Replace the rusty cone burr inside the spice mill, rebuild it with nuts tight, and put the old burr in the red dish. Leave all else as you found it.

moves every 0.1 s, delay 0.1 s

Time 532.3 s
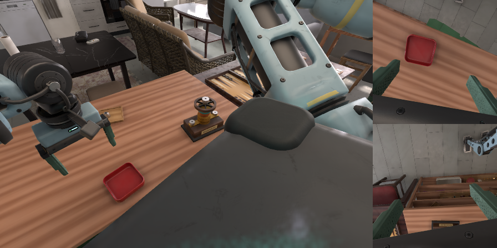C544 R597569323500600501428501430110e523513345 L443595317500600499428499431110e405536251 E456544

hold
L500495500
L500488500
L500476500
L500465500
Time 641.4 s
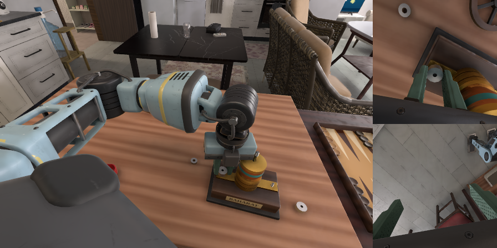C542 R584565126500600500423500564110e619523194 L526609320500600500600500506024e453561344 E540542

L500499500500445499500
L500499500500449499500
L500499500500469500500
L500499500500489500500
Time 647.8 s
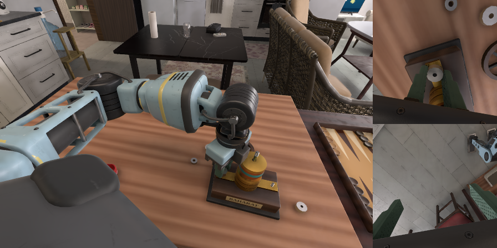C542 R584565126500600500423500564110e619523194 L526609320500600500569500572024e453561344 E540542

hold
hold
L500500500500522500510
L500500500500545500506
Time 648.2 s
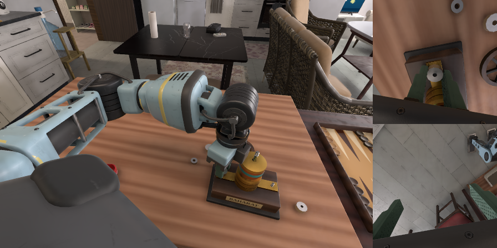C542 R584565126500600500423500564110e619523194 L526609320500600500568500573024e453562344 E540542

L500500500500553500500
L500500500501553500500e499494501
L500500500501553500500
L500500500500554500500
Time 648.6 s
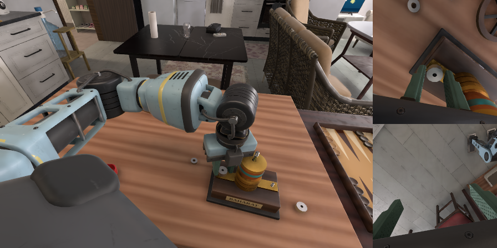C542 R584565126500600500423500564110e619523194 L526609320500600500600500504030e453561344 E540542

L499501500500554501500
L500500500501554500500
L500500500500553500500e500494501
L500500500500553500500
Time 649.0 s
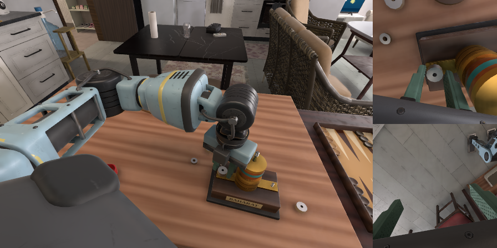C542 R584565126500600500423500564110e619523194 L526609320500600500572500431030e453559344 E540542

L500500500500554500500
L500500500501554500500
L500500501501553500500
L500500500500553501500
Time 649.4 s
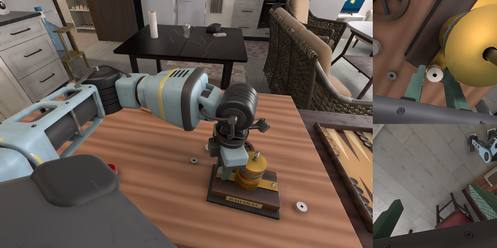C542 R584565126500600500423500564110e619523194 L526609320500600500500500400030e452557344 E540542

L500500500500553501500e499494501
L500500500500554500500
L500500500500554500500
L500500500501553500500
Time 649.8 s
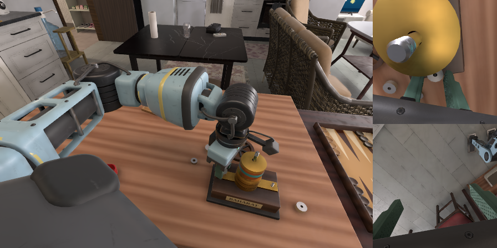C542 R584565126500600500423500564110e619523194 L526609321500600500429500430030e453556345 E540542

L500500500501553500500
L500500500500554500500
L500500500500554501500e502495500
L500500500501553501500
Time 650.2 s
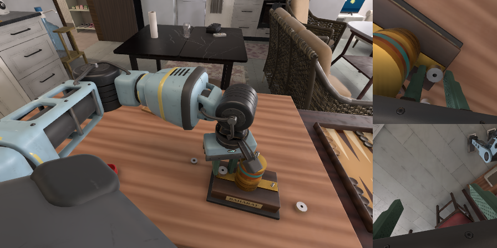C542 R584565126500600500423500564110e619523194 L526609320500600500400500502030e452555345 E540542

L500500500500553500500
L500500500500546500470
L500500500500509500500
L500500499500468500500e501499500
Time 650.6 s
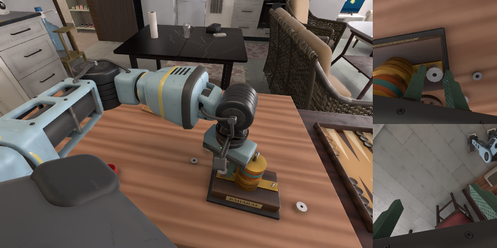C542 R584565126500600500423500564110e619523194 L526609321500600500423500564025e452554345 E540542

L500500500499448500500
L500500500499445500500
L500500500500444500500
L500500500500444499500
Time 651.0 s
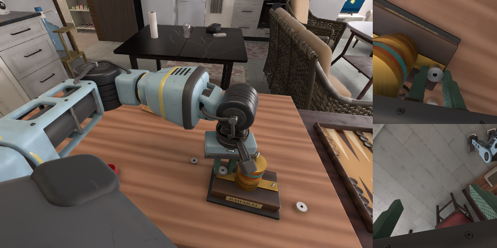C542 R584565126500600500423500564110e619523194 L526609321500600500400500496024e453555345 E540542

L500500500500444499500e499501500
L500499500500444499500
L500499500500445499500
L500499500500445499500
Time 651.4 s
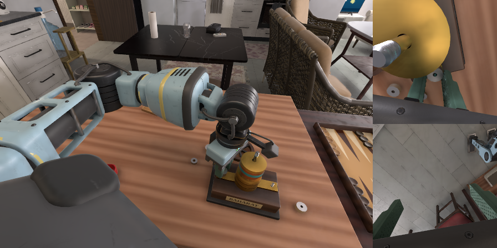C542 R584565126500600500423500564110e619523194 L526609321499600500436500423024e453556345 E540542

L500499500500444499500e499501500
L500499500500444499500
L500499500500444499500
L500499500500445499500
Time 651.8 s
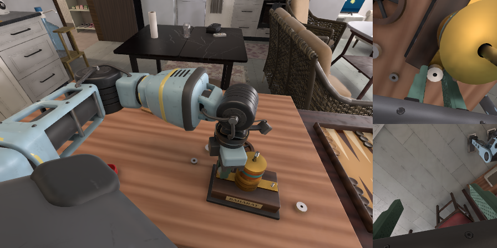C542 R584565126500600500423500564110e619523194 L526609320499600500514500401024e453557344 E540542

L500499500500445499500
L500499500500444499500e500500500
L500498500500444499500
L500498500499444499500
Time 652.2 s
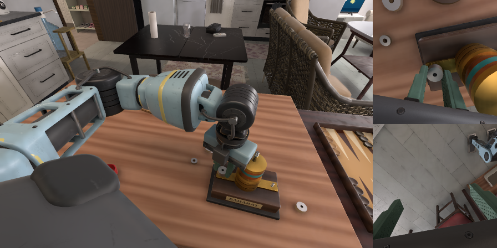C542 R584565126500600500423500564110e619523194 L526609320500600500582500443024e453559344 E540542

L500498500499444499500
L500498501500448499500
L500498501500468499500
L500500500500488500500
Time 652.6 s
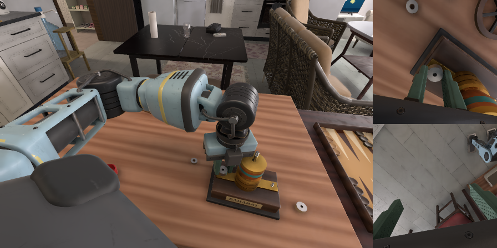C542 R584565126500600500423500564110e619523194 L526608321500600500599500516024e453560344 E540542

hold
hold
L500494500
L499488500
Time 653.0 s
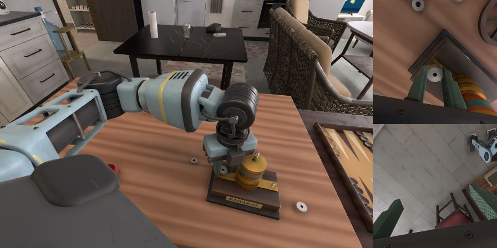C542 R584565126500600500423500564110e619523194 L526608320500600500598500521024e453561344 E540542

L496487502
L492491506
L485496516499498500500e481494502
L478502528500496500500e470494502
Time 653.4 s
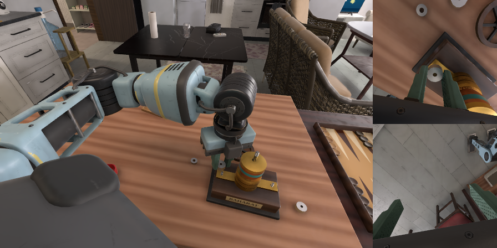C542 R584565126500600500423500564110e619523194 L524604323500600500598500521024e451559344 E540542

L475508537500494500500
L474513542500493500500
L475517544500493500500
L476519543501493500500
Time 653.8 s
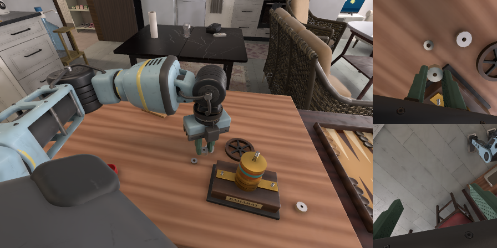C542 R584565126500600500423500564110e619523194 L513608339500600500595500530024e438558345 E540542

L478522540501494500500
L480524536500494500500
L487524524500496500500
L494522512
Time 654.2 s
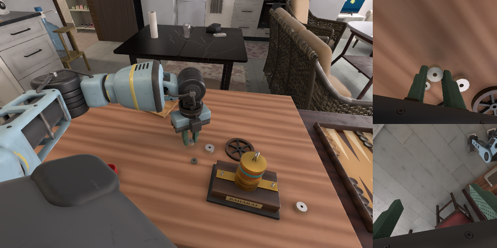C542 R584565126500600500423500564110e619523194 L504618355500600499592500539024e429560343 E540542

L498516503
L500510500
L500505500
hold
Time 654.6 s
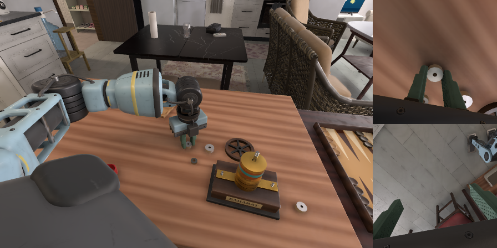C542 R584565126500600500423500564110e619523194 L504624357500600500592500539024e428563342 E540542

hold
L500501500500499500510
hold
L500500500500500500500
hold
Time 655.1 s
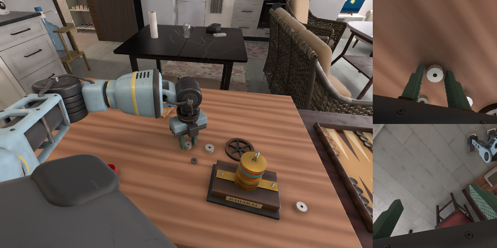C542 R584565126500600500423500564110e619523194 L503624357500600500592500540034e428563342 E540542

L500495500
L500488500
L504477496501502501500
L512466488504506502500e511484505
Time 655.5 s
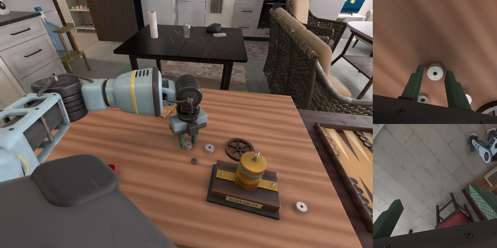C542 R584565126500600500423500564110e619523194 L503622357500600500592500539034e428562342 E540542

L520460479507510502500e519483506
L525461473510513503500e526484506
L528464470511515503540e533485505
L531466469512516503540e539487503
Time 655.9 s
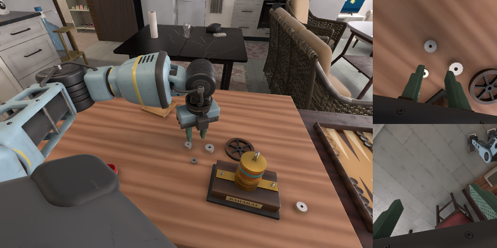C542 R584565126500600500423501564110e619523194 L511606349498599510596499527034e435555345 E540542

L532467468512517502540e541479501
L533468467512517501500e540464499
L533468467512516501500e539458496
L534468466512516500500e540456491
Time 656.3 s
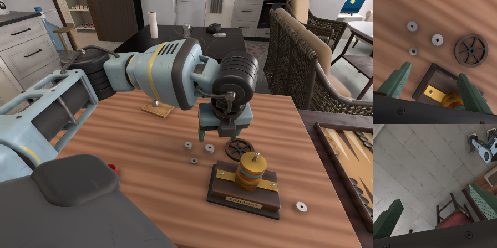C542 R584565126500600500423501564110e619523194 L524592335500596529600500502080e452545345 E540542

L533474467512516499500e539467489
L531482469511516498500e536476486
L525493476509513498500e526479488
L515504486505507498500e514488493
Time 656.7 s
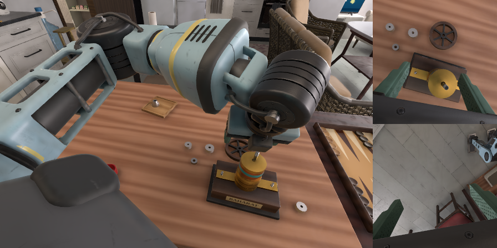C542 R584565126500600500423501564110e619523194 L538580321510589544597500478080e469531340 E540542

L506509494502503499500e507498497
hold
L500501500
hold
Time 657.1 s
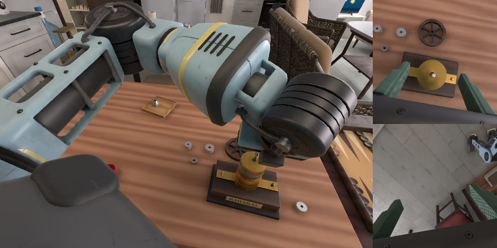C542 R584565126500600500423500564110e619523194 L542582317514586548596500471080e473527338 E540542

hold
L500507501
L500515502
L500528502
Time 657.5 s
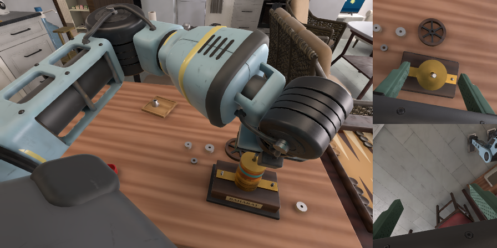C542 R584565126500600500423500564110e619523194 L542584317514586548596500471080e473528338 E540542

L500538501
L500542500
L501537500e504517501
L500527500
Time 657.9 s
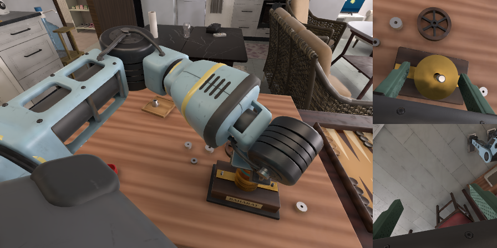C542 R584565126500600500423500564110e619523194 L542600318514587548596500471080e475537339 E540542

L500517500
hold
L500502500
hold
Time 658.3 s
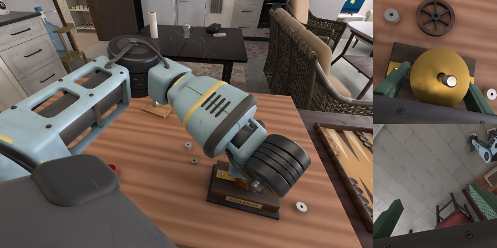C542 R584565126500600500423500564110e619523194 L542607318515586548596500471080e476541339 E540542

L500500500500500500460
L500500500500500500460
L500500500500500500460
L500500500500500500460
L500500500500500500490
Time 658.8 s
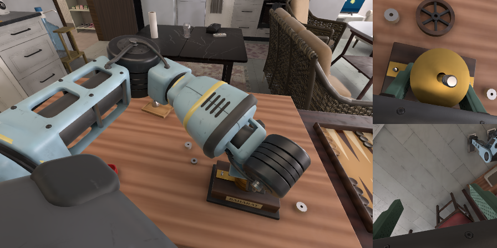C542 R584565126500600500423500564110e619523194 L542607318515586548596500471063e476541339 E540542

L500500500500500500490
L500500500500500500490
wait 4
L500492500
L500482500
L500469500
L500459498
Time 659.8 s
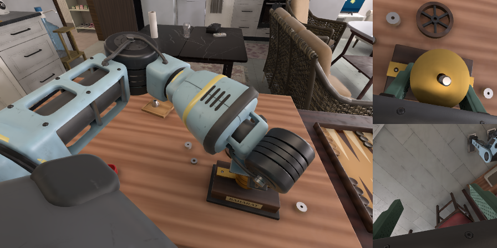C542 R584565126500600500423500564110e619523194 L542602318514587548596500471063e475540339 E540542

L500455498
L500456499e495474497
L500457500500500500500e495474496
L500458500e495477496
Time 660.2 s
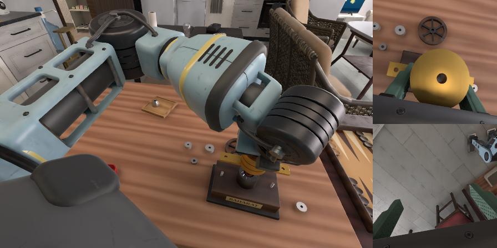C542 R584565126500600500423500564110e619523194 L542584318514587548596500471063e473530338 E540542

L498465505500499500500e494483497
L497474513500497500500e490488500
L493490529500493500500
L490506542500491500500
